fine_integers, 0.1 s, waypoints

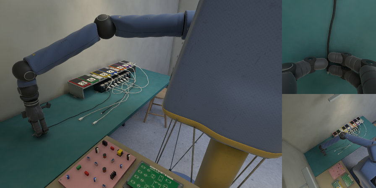R 754 391 4, 2 6 -100, -99 15 -1, 0, tips 0 -14 158, 15 7 160, -15 11 160. Base. Camera -7 686 629, 40 -77 -49, -87 -49 5
75374,39135,361,-20041,23401,502,45,0,-1410,15826,1517,715,16008,-1517,1056,16023,0,0,0

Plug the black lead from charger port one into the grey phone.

76038,37765,3798,-18229,24821,566,4,0,-957,15633,1517,383,15837,-1517,777,15908,9,-2,0
